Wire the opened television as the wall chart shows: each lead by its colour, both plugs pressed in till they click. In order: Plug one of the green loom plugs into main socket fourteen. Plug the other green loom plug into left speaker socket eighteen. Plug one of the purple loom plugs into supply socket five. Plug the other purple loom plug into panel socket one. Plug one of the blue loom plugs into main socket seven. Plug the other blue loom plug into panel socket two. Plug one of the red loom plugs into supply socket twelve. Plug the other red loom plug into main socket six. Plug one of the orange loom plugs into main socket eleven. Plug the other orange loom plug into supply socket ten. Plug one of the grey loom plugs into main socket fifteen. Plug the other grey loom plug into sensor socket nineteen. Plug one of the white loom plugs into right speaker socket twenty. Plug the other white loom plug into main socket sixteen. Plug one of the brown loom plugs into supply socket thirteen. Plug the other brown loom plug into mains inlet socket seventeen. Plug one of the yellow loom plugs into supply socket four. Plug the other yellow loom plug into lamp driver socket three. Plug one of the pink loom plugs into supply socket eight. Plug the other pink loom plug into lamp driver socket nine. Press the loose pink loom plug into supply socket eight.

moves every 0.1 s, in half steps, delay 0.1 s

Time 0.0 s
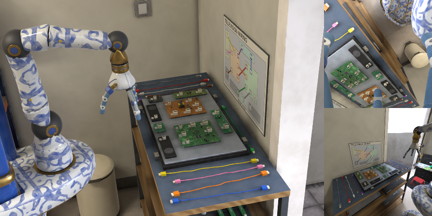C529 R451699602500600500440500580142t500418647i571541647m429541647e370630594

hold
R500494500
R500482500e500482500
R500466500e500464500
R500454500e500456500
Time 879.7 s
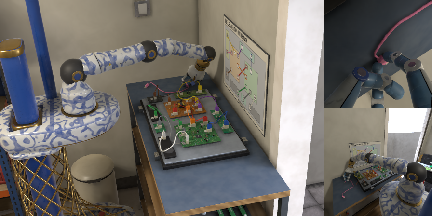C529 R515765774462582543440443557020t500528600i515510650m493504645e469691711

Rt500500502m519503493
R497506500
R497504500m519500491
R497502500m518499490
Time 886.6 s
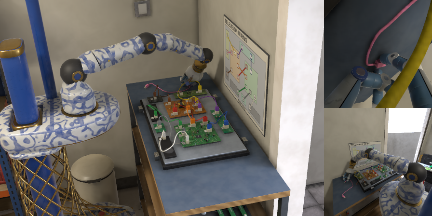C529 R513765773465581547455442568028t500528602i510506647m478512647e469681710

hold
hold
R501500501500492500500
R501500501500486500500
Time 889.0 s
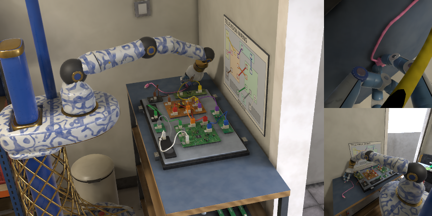C529 R513765773462581544450442564021t500528602i510509648m488505647e469686711

hold
hold
hold
R501494499
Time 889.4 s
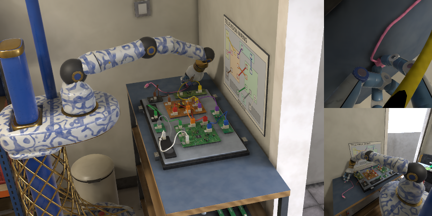C529 R513765773462581544450442564021t500528602i509509648m487505646e469686711

R501484499
R500470500
R500464500
R500468500
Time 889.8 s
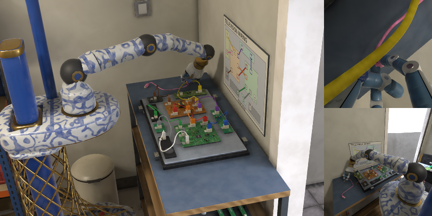C529 R513760773462581544450442565021t500528602i508508647m485503646e469683710

R500478500
R500488500
hold
hold
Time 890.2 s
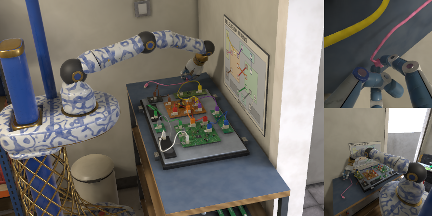C529 R513756773462581544450442565021t500528602i508508647m485503646e468680710

hold
hold
hold
R500498500
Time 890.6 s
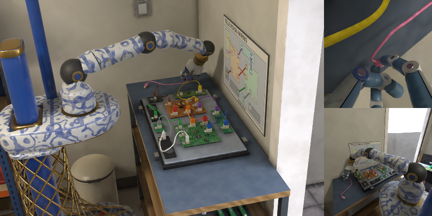C529 R513757773462581544450442564021t500528602i508508647m485503646e468680710

hold
hold
R497494500
R494488500
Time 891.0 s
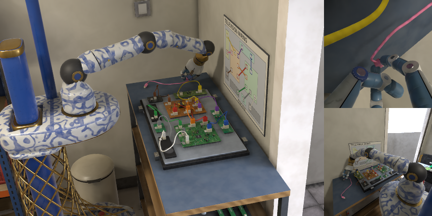C529 R513756773462581544450442565021t500528602i508508647m485503646e468680710

R489478500499500499500
R483466501
R476454502497500497500
R472442504497500497500
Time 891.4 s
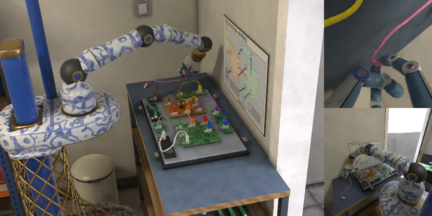C529 R510749774464582543450443565021t500528602i508508647m485503646e465668710

R466432504496500496500
R461420505496500496500e456418506
R455408505496500496500
R449398505493500496500
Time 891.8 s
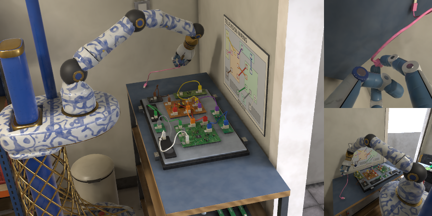C529 R502735775466584542448446567021t500528602i508508647m485503646e459655711

R446392505493500496500
R445390507493502496500
R448394507491506495500
R454402506490510496500
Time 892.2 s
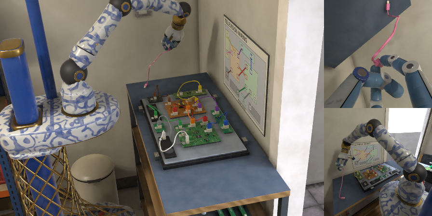C529 R489708776472588537448453571021t500528602i508508647m485503646e442633708

R462416506490516496500
R469430504488522495500
R473442503489528498500
R480452504489532498500
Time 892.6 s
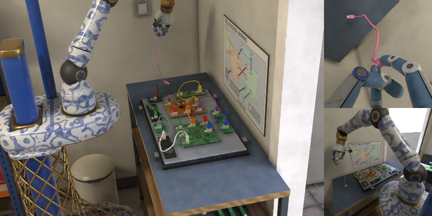C529 R483694777480592534457460581021t500528602i508508647m485503646e433626706

R489464503487538496500
R492474503487546496500
R497488503487550499500e469492513
R504496501486554501500
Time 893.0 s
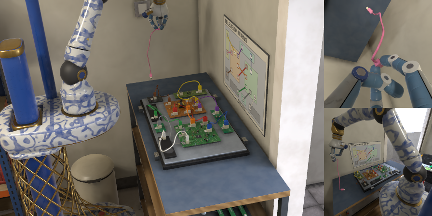C529 R481687777492595530484469594021t500528602i508508647m485503646e425621705

R506500503486558501500
R507500501486560501500
R506502500487560502500
R506502500487560505500
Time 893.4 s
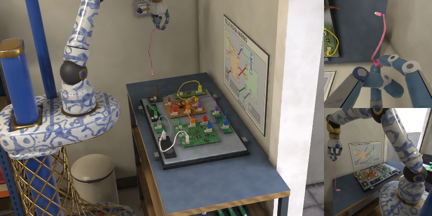C529 R482687777502598521528480594021t500528602i508508647m485503646e421621709

R504502498489560506500
R503502497489558506500
R503502494489558509500
R501502493491560510500
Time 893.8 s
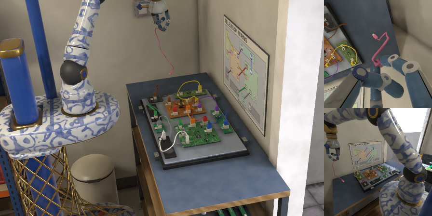C529 R483688776504599510567490573021t500528602i508508647m485503646e420624715

R501502493491560510500
R501502490492560512500
R500502492495560512500
R501502490498560511500e508514512
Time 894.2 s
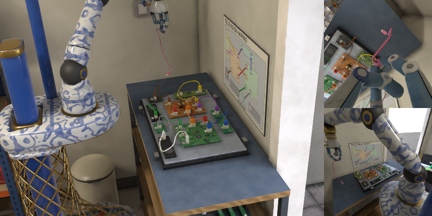C529 R483688774498600503593501536021t500528602i508508647m485503646e422628719

R501502490498562514500e510514512
R503502494499560516500e514512505
R504502496501558514500
R506502497502560513500
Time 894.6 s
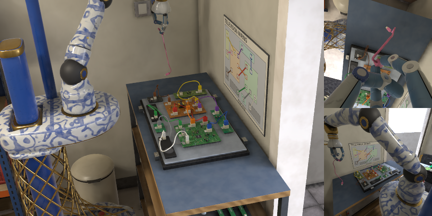C529 R484689773489599505599511489021t500528602i508508647m485503646e425631721

R508502500505560513500
R513502501506560511500
R516502504509560511500
R516502506509558511500
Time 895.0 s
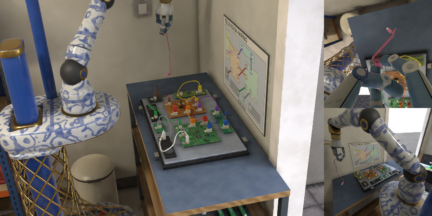C529 R486689773484598515582521446021t500528602i508508647m485503646e427632721

R517502508509556511500
R517502508510554509500
R516500506510548507500e490494499
R516500506509542505500e490496502
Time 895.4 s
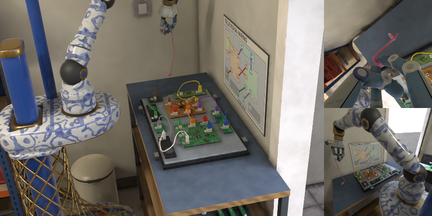C529 R489690775485595528551532420021t500528602i508508647m485503646e428631719

R514500508507536504500
R513500507507530504500
R509500505506524503500
R507500504503520503500
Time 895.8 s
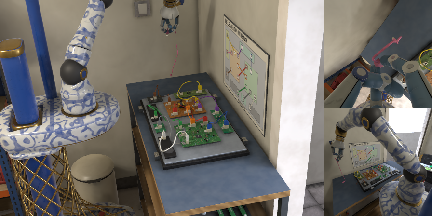C529 R493690777490593536527538411021t500528602i508508647m485503646e426630719

R506500503503514503500
R504500501503508500500
R500500500
hold
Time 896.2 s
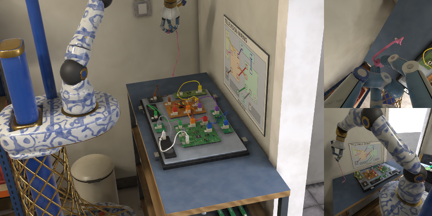C529 R494690778492592539518540410021t500528602i508509647m485503646e425629718

hold
hold
hold
R500500500
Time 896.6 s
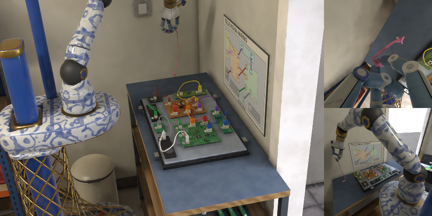C529 R494690778492592539518540410021t500528602i508509647m485503646e425629718

R501504496
R504510487501500501500
R505518474
R505528462504500501500
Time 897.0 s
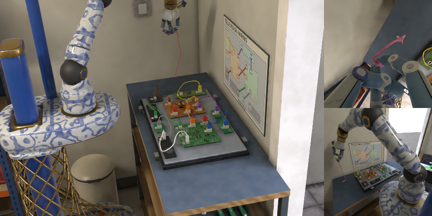C529 R494692776492592539518540410021t500528602i508509647m485503646e425629718

R509536443509500502500
R515542421511500502500
R519544406519500503500
R520546399523500505500
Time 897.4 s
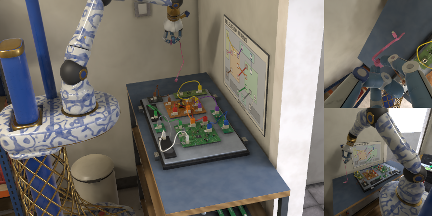C529 R497700762491588547517548414021t500528602i508509647m485503646e426626712

R519552393527500506500e544502461
R521560392531500507500e558516464
R521568394531500507500e575532463
R520574401530500506500
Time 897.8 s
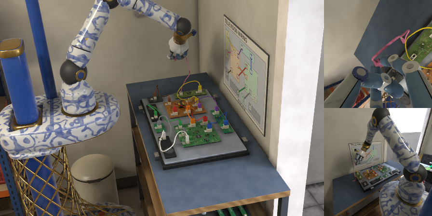C529 R502714736487573567514568428021t500528602i507509647m485503646e440628701

R516580414526500505500
R514584426523500505500
R510580442517500505500
R508574453511500502500
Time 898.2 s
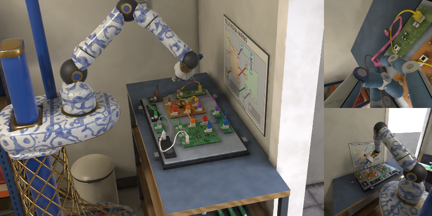C529 R505732720484560579511580441021t500528602i507509647m485503646e458641692

R504558469e539548487
R503542481501500501500e524534498
R501528490500500500500
R501514493
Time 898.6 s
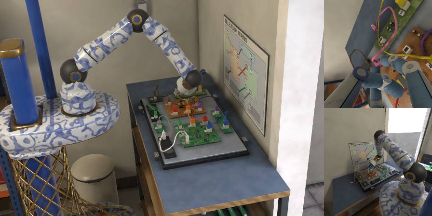C529 R506742715484557581510582444021t500528602i507509647m485503646e464648690

R500506497
hold
hold
hold
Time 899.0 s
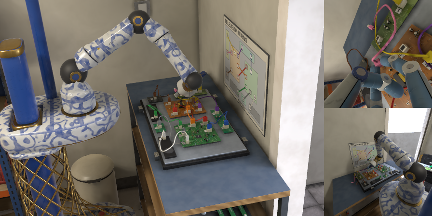C529 R506743715484557580511582444021t500528602i507509647m485503646e464650690

hold
hold
hold
hold
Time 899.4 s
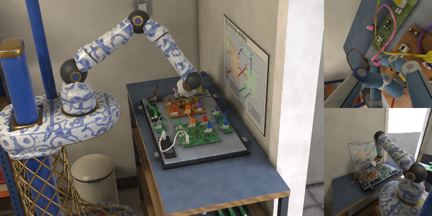C529 R506743715484557580511582444021t500528602i507509647m485503646e464649690

hold
hold
hold
hold
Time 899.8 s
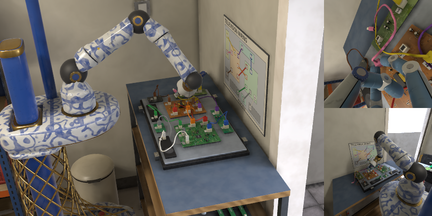C529 R506743715484557580511582444021t500528602i507509647m485503646e464649690

hold
hold
hold
hold
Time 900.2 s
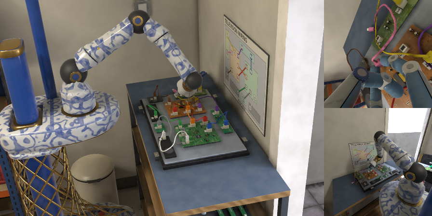C529 R506743715484557580511582444021t500528602i507509647m485503646e464649690

hold
hold
hold
hold
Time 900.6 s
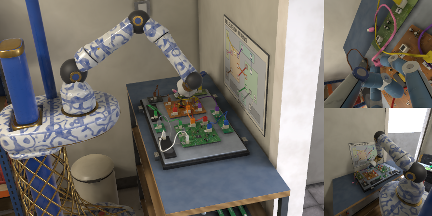C529 R506743715484557580511582444021t500528602i507509647m485503646e464649690

hold
hold
hold
hold
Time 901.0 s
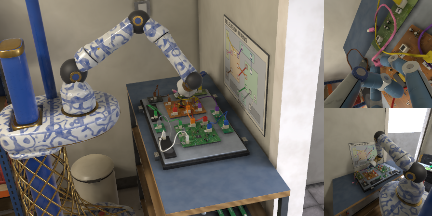C529 R506743715484557580511582444021t500528602i507509647m485503646e464649690

hold
R506500500501498496500
R511502502501494490500
R520502505499490483500
R524504506499488475500
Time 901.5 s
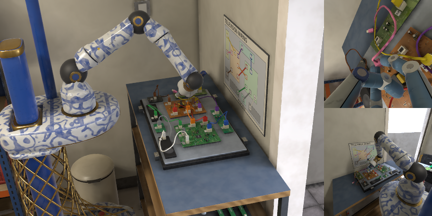C529 R507743715484558580515582444021t500528602i507509647m485503646e465650690

R529506507499486472500
R527506506500486473500
R522510506500490479500
R512512505499494486500
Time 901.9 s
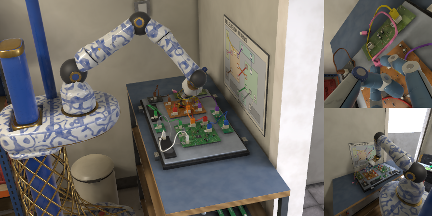C529 R513745716488561579536576447021t500528602i507509647m485503646e466651690

R503510506
R497508503500500497500
hold
hold
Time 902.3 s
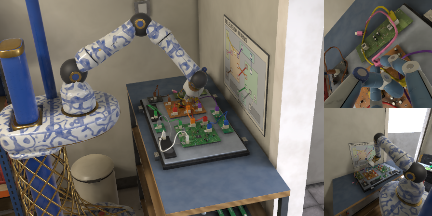C529 R515747717489562578543574448021t500528602i507509647m485503646e466653690

R500500500
hold
hold
R499502501
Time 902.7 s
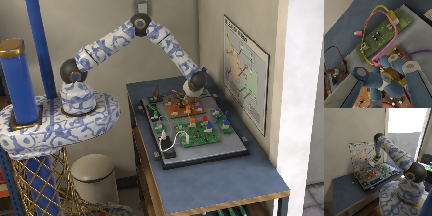C529 R515747717490562578543574448021t500528602i507509647m485503646e466653690

R500506503
R499508501
R499506501
R497506500
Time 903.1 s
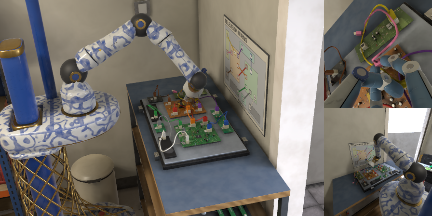C529 R514748718490562578543574448021t500528602i507508647m485503646e466653690

R496506502
R499506501
R499506501
R499508501
